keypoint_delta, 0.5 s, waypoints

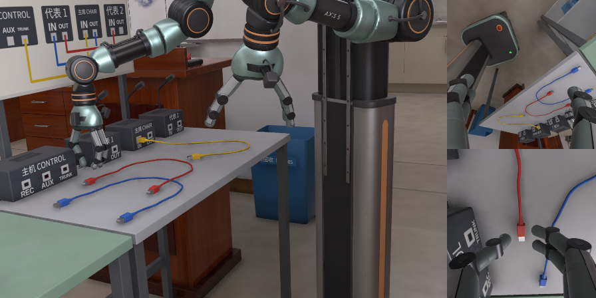R -364 355 1274, -3 100 -4, 89 0 -46, 28, tips 0 -23 146, 12 22 147, -12 23 146. L 39 195 934, -13 93 34, -98 -7 -20, 126, tips 0 75 145, 12 -74 147, -12 -74 147. Base. Camera 1194, -1 26 97, 100 6 0

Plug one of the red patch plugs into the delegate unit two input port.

R501542501503500499495500503t500500500i500500500m500500500 L500500500 B500500500
